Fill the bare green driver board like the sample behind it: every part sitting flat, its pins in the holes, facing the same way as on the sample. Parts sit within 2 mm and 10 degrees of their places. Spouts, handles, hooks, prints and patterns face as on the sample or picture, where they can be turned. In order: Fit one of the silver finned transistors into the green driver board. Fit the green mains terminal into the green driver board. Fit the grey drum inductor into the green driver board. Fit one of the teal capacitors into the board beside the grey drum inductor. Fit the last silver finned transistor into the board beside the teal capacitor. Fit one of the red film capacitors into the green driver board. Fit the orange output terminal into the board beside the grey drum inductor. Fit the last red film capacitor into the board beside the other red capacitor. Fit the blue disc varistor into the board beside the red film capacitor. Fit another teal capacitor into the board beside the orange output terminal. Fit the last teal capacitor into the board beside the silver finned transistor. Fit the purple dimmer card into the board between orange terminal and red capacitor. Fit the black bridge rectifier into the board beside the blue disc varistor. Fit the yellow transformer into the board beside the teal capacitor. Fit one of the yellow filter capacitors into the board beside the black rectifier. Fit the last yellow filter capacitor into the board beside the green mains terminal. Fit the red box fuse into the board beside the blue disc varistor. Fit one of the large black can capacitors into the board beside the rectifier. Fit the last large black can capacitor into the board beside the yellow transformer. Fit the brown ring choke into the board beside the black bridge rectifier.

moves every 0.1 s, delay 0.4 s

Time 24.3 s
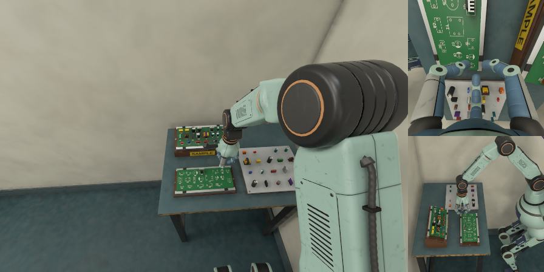C547 R524653356494600499542503591026t500479646i518511646m482511647e542531295

R557500511501501498500
R558500511
R557500511500500498500
R557502511500500498500
R552508510
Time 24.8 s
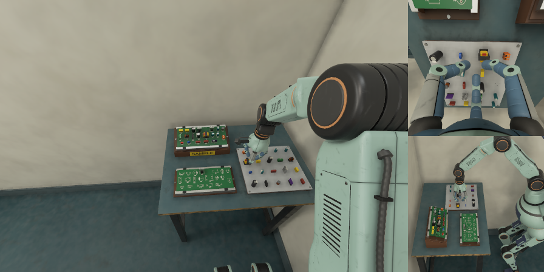C547 R556653363496600499543502590026t500479646i518511646m482511647e555533298

R544514509
R532518507
R520519504501500498500
R509514502
R502506500
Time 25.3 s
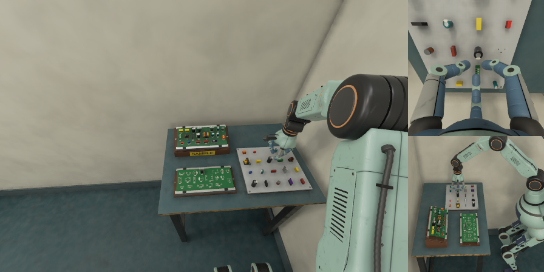C547 R589655369498600500543501590026t500479646i518511646m482511647e568539302

R500502500
R500501500
hold
hold
hold
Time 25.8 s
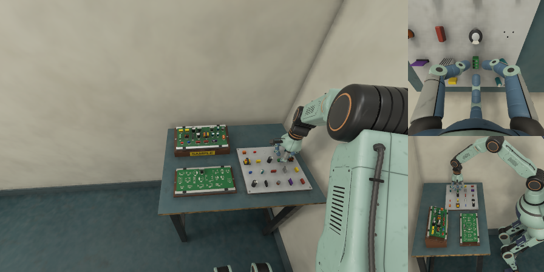C547 R597662370499600500543500590026t500479646i518511646m482511647e573545306

Rt500501500i497498499m503498499
Rt500505498i493496497m507495497
Rt500501500i498499499m502498499
Rt500504499i496497498m505497498
Rt500499502i503501502m497502502
Rt500499501
Ri503502502
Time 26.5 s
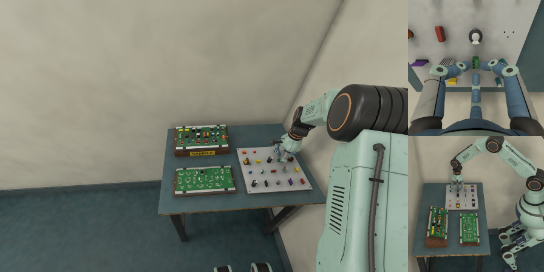C547 R597662370500600500543500590018t500482645i514508645m486508645e573545306

hold
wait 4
R500503500
R500505500
R500508499
R500509499500501500500
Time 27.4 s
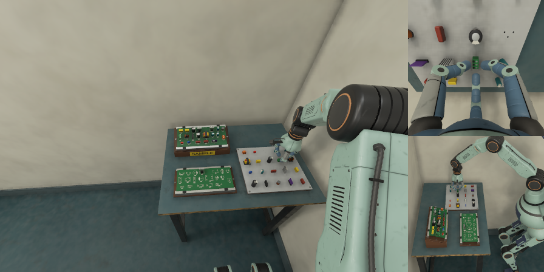C547 R597662370500600500543500590022t500481647i516509647m484509647e573545306

R500507500
R500505501
hold
R500501500
hold
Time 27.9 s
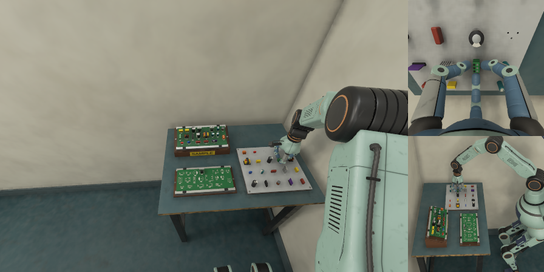C547 R597666370499600500544500590022t500481647i516509647m484509647e574547307

hold
Rt500505500i496497500m505497500
hold
Rt500505500i495497500m505497500
Rt500501500i499500500
Rt500503498i495498497m505497497
Rt500507497i491495495m509495495
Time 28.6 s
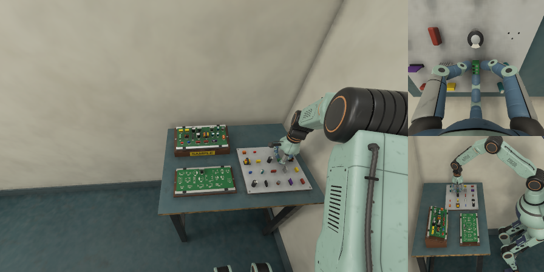C547 R597667370500600500544500590018t500483647i515508647m486508647e574548308

Rt500508496i490493494m510494494
hold
hold
hold
Rt500508496i491493495
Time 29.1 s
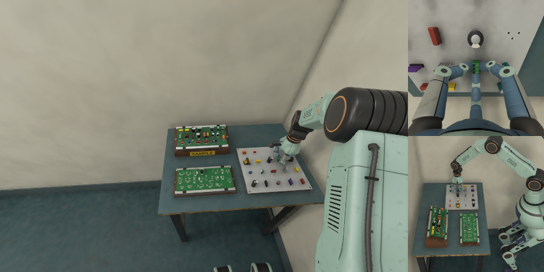C547 R597667370500600500544500590012t500486646i512508646m489506646e574548308

hold
R500499500m509495495
R500496500i491492494
R499490500
R496482499500501500500
R489475497500504500500
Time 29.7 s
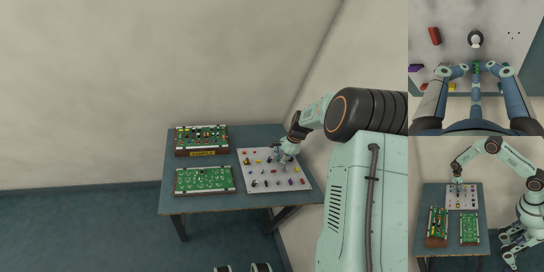C547 R597667370500600500544500590011t500486646i512507646m489506646e574548308

R479472494500508501500
R466477492500512501500
R455485490500516500500
R447492488500519500500
R443497486500521501500
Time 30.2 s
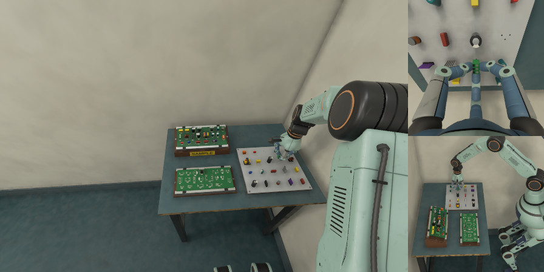C547 R595659370500600501547500589011t500486646i512507646m490506646e572543305

R441500486500522501500
R442500486500522501500
R442500486500521501500
R442500486500521502500
R442500486500522502500
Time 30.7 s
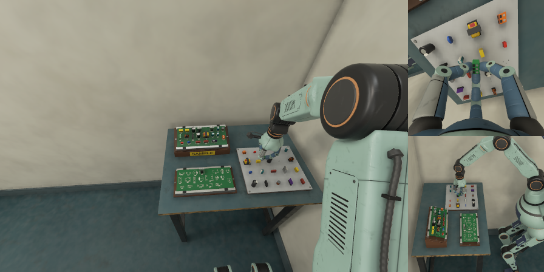C547 R570652364499600501572500570011t500486646i512507646m490506646e560533298

R443500486500522501500i492491495m508495496
R442500486500522501500
R442500486500521501500
R442500486500521501500
R441500486500522501500
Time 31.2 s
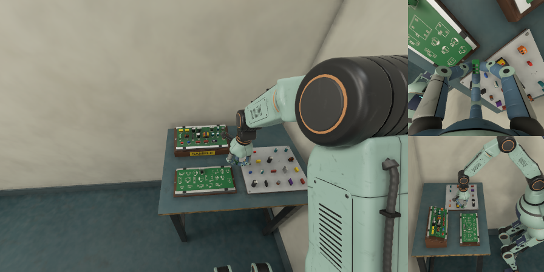C547 R534652355498600502595501532011t500486646i512507646m490506646e547529293

R443500486501522501500
R442500486501522501500
R445503487500520501500
R452509489500518501500
R462514491500515501500
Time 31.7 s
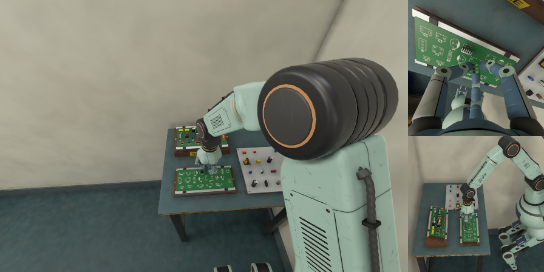C547 R502652347499600503600501491011t500486646i513506646m490506646e534529290

R473517494500510501500i491492494m506495496
R485515497500505501500
R495510498
R499505499
hold
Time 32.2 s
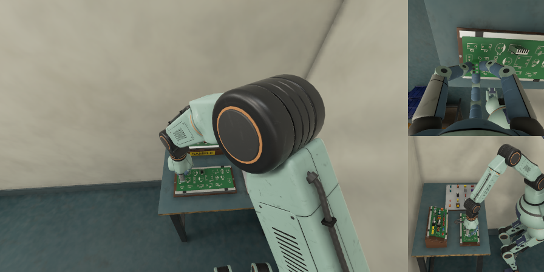C547 R476656341500600503591502459011t500486646i513506646m490506646e520534290

hold
hold
hold
hold
hold
Rt501509496m505495497
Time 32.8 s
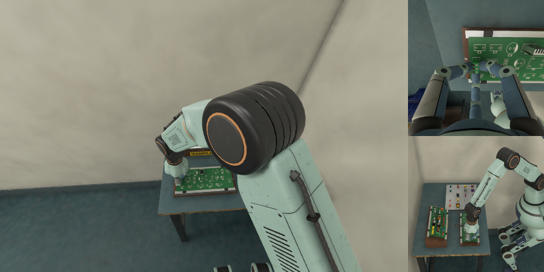C547 R474660340499600503590502457011t500486646i513506646m490506646e517537292

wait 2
R501501500501502501500
R501502500502503501500
R501502499501502501500
R500502499501501501500
R500503499
R500503498
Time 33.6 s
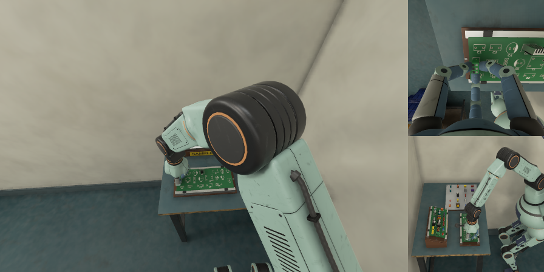C547 R474660340498600504590503456011t500486646i513506646m490505646e517537292

R500503499
R500503500
R500503501
hold
R500501500t501510495m505496497
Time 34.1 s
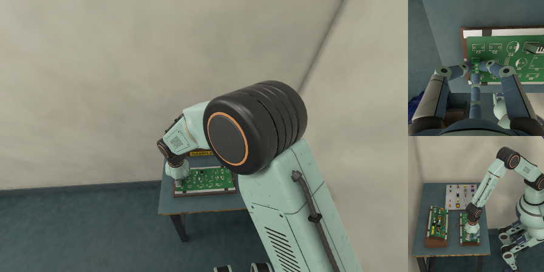C547 R474662340498600506589505454011t500486646i513506646m490505646e517537292

hold
hold
hold
Rt500505498i495496498m502498499
Rt500499500i500499500m500499500
